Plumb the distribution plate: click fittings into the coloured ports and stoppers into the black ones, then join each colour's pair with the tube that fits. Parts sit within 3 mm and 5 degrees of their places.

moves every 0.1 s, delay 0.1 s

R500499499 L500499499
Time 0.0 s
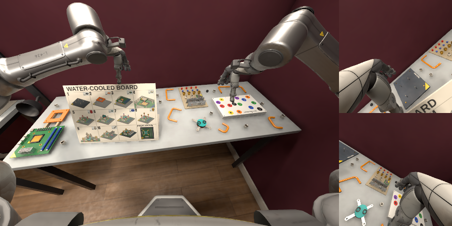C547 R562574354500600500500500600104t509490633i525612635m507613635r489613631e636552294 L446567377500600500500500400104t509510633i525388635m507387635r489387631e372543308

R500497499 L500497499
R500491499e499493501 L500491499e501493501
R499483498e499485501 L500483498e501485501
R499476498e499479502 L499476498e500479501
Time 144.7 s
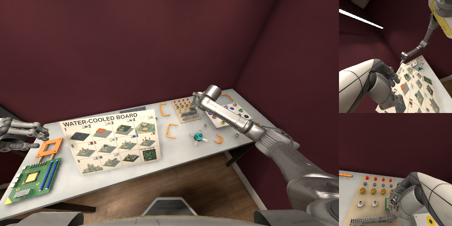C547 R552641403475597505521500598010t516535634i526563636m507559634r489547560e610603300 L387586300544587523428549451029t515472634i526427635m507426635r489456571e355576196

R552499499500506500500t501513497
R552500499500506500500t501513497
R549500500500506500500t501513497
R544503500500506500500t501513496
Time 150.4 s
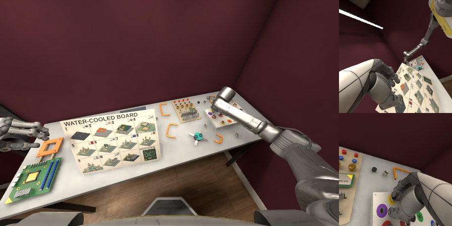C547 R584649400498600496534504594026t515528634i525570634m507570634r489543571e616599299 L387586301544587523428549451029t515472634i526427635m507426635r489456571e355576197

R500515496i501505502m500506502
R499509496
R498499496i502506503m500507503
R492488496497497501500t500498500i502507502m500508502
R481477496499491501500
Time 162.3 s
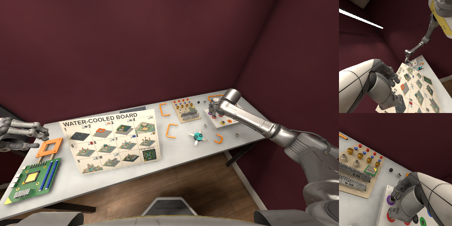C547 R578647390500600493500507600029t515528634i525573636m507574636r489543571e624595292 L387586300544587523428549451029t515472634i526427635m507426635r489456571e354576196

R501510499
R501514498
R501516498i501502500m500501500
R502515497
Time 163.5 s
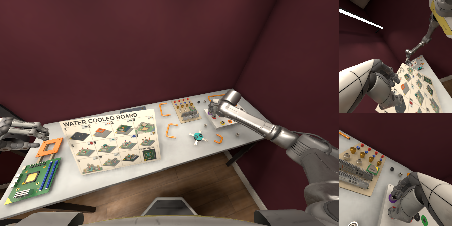C547 R575646386501600495496505600035t515527634i527579636m507578636r489543571e626594289 L387586300544587523428549451029t515472634i526427635m507426635r489456571e354576196

R476491464503488501500i499497499m500498499
R476498464503487501500i499496499m500497499
R479503468502488501500
R485508477501491500500i500498500
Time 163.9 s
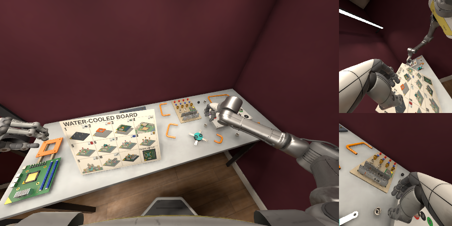C547 R566645374500600499481501598032t515527634i526576635m507576636r489543571e630595284 L387586300544587523428549451029t515472634i526427635m507426635r489456571e355576196

R492513488501495500500
R497512496
hold
hold
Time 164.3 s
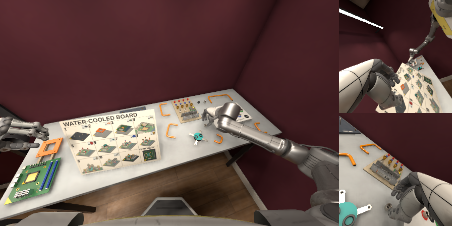C547 R563649370501600500475500597031t515527634i526574635m507575635r489543571e630599280 L387586300544587523428549451029t515472634i526427635m507426635r489456571e354576196

hold
R502504498
R503508498
R503512498
R502513499t500501500i500498500m500498500
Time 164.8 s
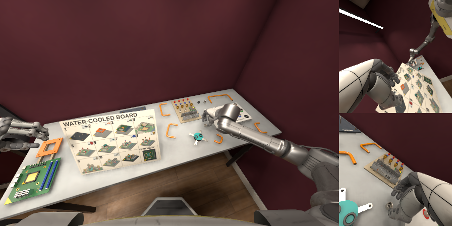C547 R563651369501600500475500597031t515527634i526574635m507575635r489543571e630599279 L387586300544587523428549451029t515472634i526427635m507426635r489456571e354576196

R501513499t501504500i500495500m500495500
R500511499i500495500m500495500
R501508499t501504500i500495500m500495500
R501504499t501504500i500495500m500495500
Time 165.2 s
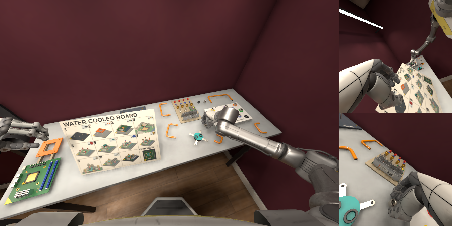C547 R563657369501600500475500597024t515530634i526570635m507571636r489543571e629602278 L387586300544587523428549451029t515472634i526427635m507426635r489456571e354576196

Ri500495500m500495500
Rt501503500i500494500m500495500
Rt501504500i500494500m500494500
Rt500499500i499498500m500494500
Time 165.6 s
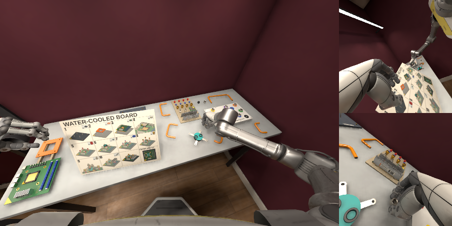C547 R564658369501600500475500597014t516534634i526564636m507565636r489543571e628603278 L387586300544587523428549451029t515472634i526427635m507426635r489456571e354576196

R501498499t500503499i499498499m500498499
R501490499t501509497i499496498m500498497r500500498
R502479500t501513496i499495498m500497497r500500497e506486506
R505466502500504500500t501512497r500500497
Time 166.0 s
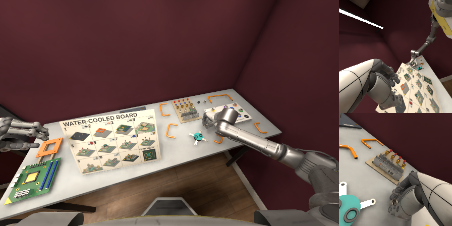C547 R564656369501600500475500597012t516534634i526562635m507562635r489544571e629602278 L387586300544587523428549451029t515472634i526427635m507426635r489456571e354576196

R510459504500509500500t501511497i499494498m500495498r500500497
R523469511500512501500t501511497r500500497
R536484518500513500500t501512497r500500497
R543494522499514500500t501512497r500501497
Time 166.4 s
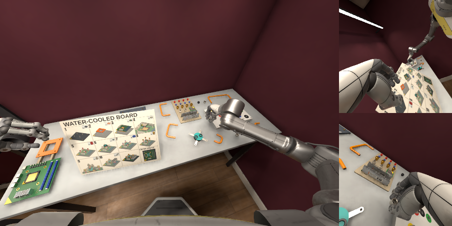C547 R571642373500600500488500599011t516535634i526562635m507563635r489544566e633594280 L387586300544587523428549451029t515472634i526427635m507426635r489456571e355576196

R545498523500514500500t501511497m499494498r500501497
R546500524500514500500t501511497i498493498r500501497
R546500523500514499500t501511497
R545498523501515499500t501511497r500501498e499494507
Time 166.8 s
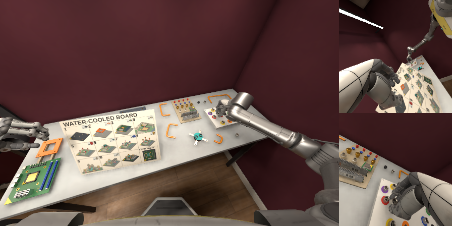C547 R588641382500600499506501600010t516536634i526562636m507562635r489545562e633592281 L387586300544587523428549451029t515472634i526427635m507426635r489456571e354576196

R544499522501514499500t501512497
R542500521501513500500t500512497r500502499
R536503518501512500500t500512497
R524508512501508499500t500512496
